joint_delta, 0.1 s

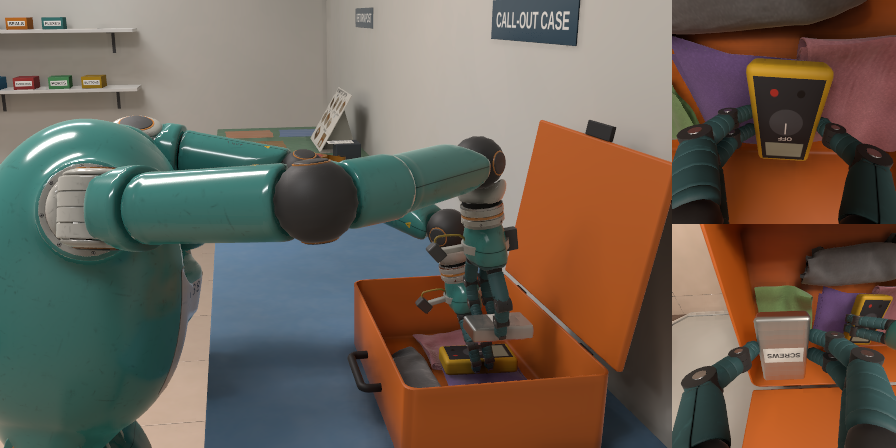R joints 98 62 -76 82 -87 84 132, 583 -253 991, 14 -1 -99, 1 100 0, 51, tips 0 -35 145, 12 33 147, -12 33 146. L joints 99 7 -88 33 -90 65 133, 633 -57 840, 24 -6 -97, 9 100 -4, 64, tips 0 43 145, 12 -38 146, -12 -38 147. Torso joints 465. Base. Camera 209 -1210 1419, 14 95 -27, 99 -15 -1

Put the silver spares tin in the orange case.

R500500500500500500500485t500516497i500489498m500487497 L500501499503499498502486t500498500i500502500m500502500 B500500500
